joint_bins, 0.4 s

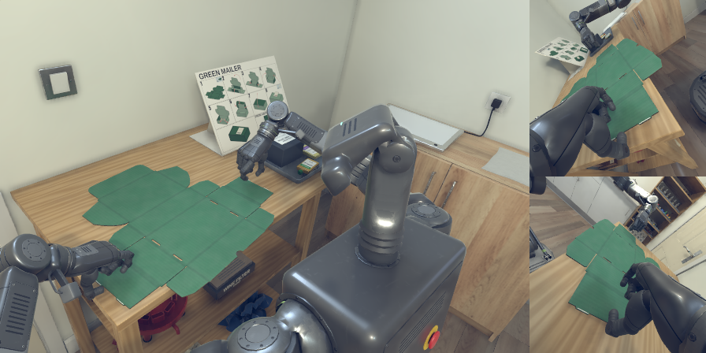R joints 86 35 -57 60 115 -96 -74, 572 -189 900, -4 18 -98, -21 96 18, 29, tips 16 16 108, 16 77 108, 6 43 74, -10 40 66, -21 39 59. L joints 75 74 -61 100 123 -69 -58, 462 294 877, 4 -17 -98, -22 96 -18, 28, tips 15 -17 109, 16 -76 109, 6 -44 74, -10 -41 65, -21 -39 59. Torso joints 182. Base. Camera -96 422 1531, 58 -59 -56, -66 -75 9

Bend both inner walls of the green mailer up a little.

122 126 128 125 125 129 119 79 128 127 128 128 129 128 128 128 129 128 128 129 128 127 128 128 128 128 128 128 129 128 76 128 129 126 128 126 127 128 128 129 128 128 129 128 128 128 128 128 128 128
